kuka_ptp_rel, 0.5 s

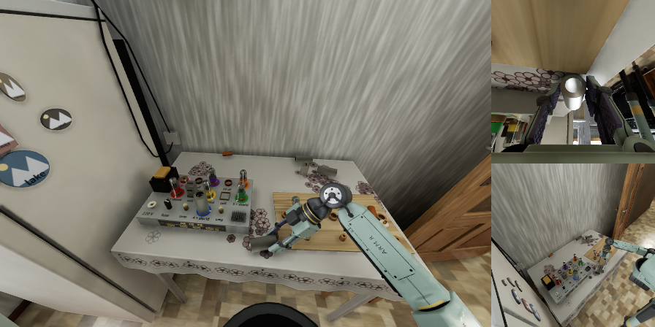R joints 78 74 -85 127 -64 90 112, 526 33 31, -30 54 -79, -87 -49 0, 43. Torso joints 573. Base. Head 20 38. Camera 237 30 565, 74 27 -62, 34 -94 0

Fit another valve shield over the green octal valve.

GRIP(30.8)
